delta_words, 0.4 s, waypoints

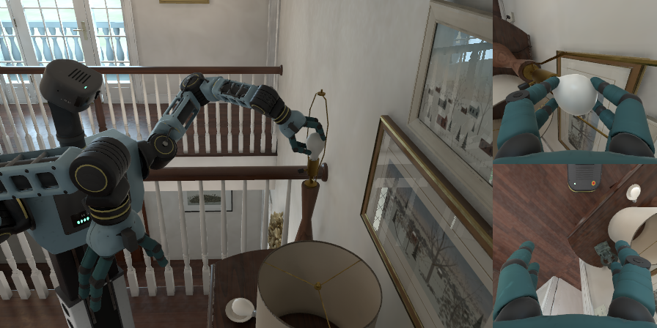R -204 498 459, 0 100 0, 68 0 73, 112, tips 19 -66 131, 19 66 131, -19 66 131, -19 -66 131. L 220 540 1055, 74 66 10, 66 -75 8, 41, tips 19 28 130, 19 -29 131, -19 -33 131, -19 30 131. Camera 1973, 1 51 86, 100 -1 0

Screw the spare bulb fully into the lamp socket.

R right 1 down 1 near 1 tipaway 0 L right 1 down 1 away 1 cw 32 tipright 1 close 15t499492499i500515496m500512498r500484496
